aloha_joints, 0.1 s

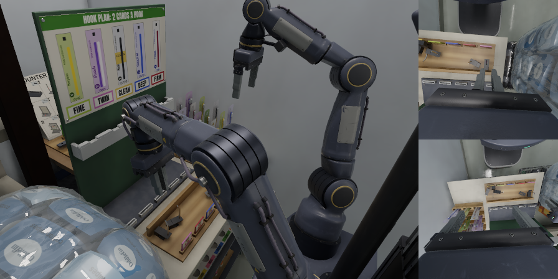R joints -33 12 -12 59 -18 115 15, 395 -207 432, 0 0 -100, 0 100 0, 110. L joints -23 35 -6 71 -11 94 22, 469 110 218, -25 1 -97, 0 100 0, 14. Torso joints 388. Base. Camera 124 518 721, 39 -75 -54, -86 -50 8
[-0.408, 0.611, -0.103, 1.244, -0.187, 1.647, 0.376, 0.13, -0.578, 0.212, -0.206, 1.035, -0.313, 2.010, 0.256, 1.00, 0.388, 0.000, 0.000, 0.000]

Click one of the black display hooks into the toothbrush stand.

[-0.357, 0.719, -0.105, 1.246, -0.169, 1.586, 0.351, 0.13, -0.578, 0.212, -0.206, 1.035, -0.313, 2.010, 0.256, 1.00, 0.388, 0.000, 0.000, 0.000]
